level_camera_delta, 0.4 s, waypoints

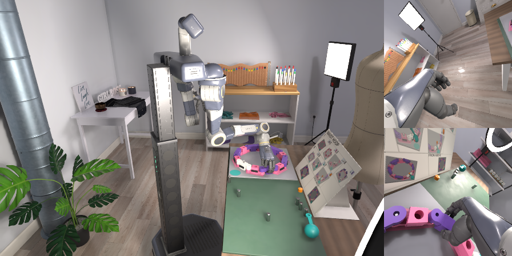R 405 799 1282, 0 100 0, 9 0 -100, 31, tips 13 22 124, 22 68 125, 4 68 125, -10 43 56, -22 42 51. L 50 637 1884, 0 100 0, -91 0 -42, 49, tips 15 -15 124, 21 -79 125, 4 -79 125, -12 -79 122, -28 -81 109. Base. Camera 849, -2 38 93, 100 4 0

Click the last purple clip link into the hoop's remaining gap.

R499504501500501501508t500495499i499505500m499505500r500499500l500500500 L500500500500500500501t500501500i500500500m500501500r500500500l500500500 B500500500
